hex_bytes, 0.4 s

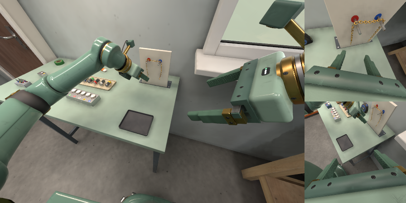R 125 171 171, -49 73 48, 59 -13 80, 110. L -52 291 441, 45 74 50, 73 1 -68, 57. Camera 1238, 0 74 68, 100 0 0

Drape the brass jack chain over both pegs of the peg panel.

8008008008008008000006737CA4E07897BE887012
